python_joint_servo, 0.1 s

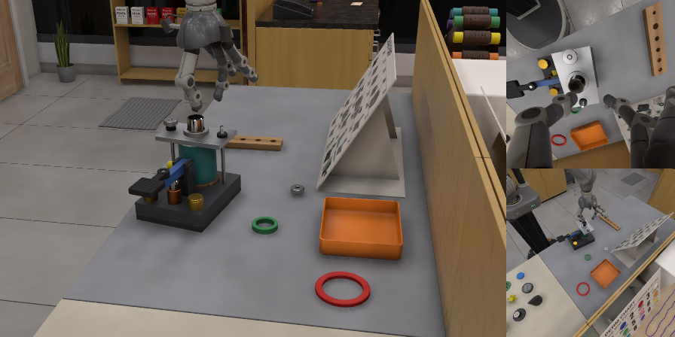R joints -23 30 10 95 -23 63 -43, 556 300 226, 2 2 -100, 47 88 3, 46, tips 0 -36 176, 30 125 157, 0 33 178, -30 122 159. Torso joints 853. Base. Camera 812 -893 625, -12 90 -42, 99 13 -2
arm.servo_j([-0.400, 0.530, 0.183, 1.655, -0.400, 1.102, -0.759])
arm.gripper.move(0.046)
arm.move_thumb(0.000, -0.036, 0.176)
arm.move_index(0.030, 0.125, 0.157)
arm.move_middle(0.000, 0.033, 0.178)
arm.move_ring(-0.030, 0.122, 0.159)
torso.move(0.853)
base.move(0.000, 0.000, 0.000)

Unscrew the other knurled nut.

arm.servo_j([-0.438, 0.452, 0.171, 1.785, -0.362, 1.048, -0.599])
arm.move_thumb(0.000, -0.035, 0.176)
arm.move_index(0.030, 0.124, 0.157)
arm.move_middle(0.000, 0.034, 0.178)
arm.move_ring(-0.030, 0.125, 0.156)
